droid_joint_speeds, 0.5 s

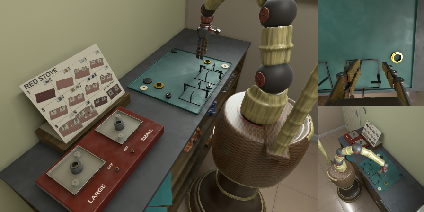R joints 58 23 27 83 1 47 -43, 364 -519 128, 0 1 -100, -26 -97 -1, 62. Torso joints 257. Base. Camera 235 768 816, 24 -70 -67, -95 -31 -2

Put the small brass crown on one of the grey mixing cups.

[0.21, 0.38, -0.10, -0.39, 0.00, 0.10, -0.21, 0.53, 0.000, 0.000, 0.000, 0.000]
